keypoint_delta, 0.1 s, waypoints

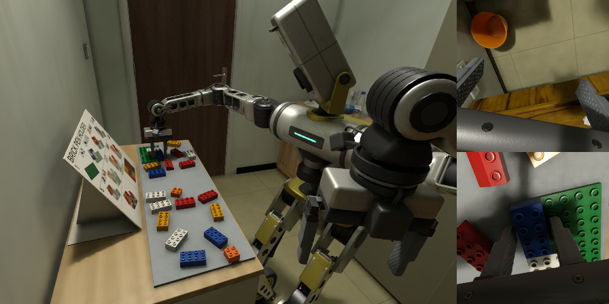R -278 498 976, 0 100 0, -92 0 -39, 40. L 177 256 228, 0 100 0, 100 0 -10, 110. Base. Camera 1331, 3 43 90, 100 -6 0

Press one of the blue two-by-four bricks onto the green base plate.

R500501501496499497504499500 L500500500499501500499500501 B500500500
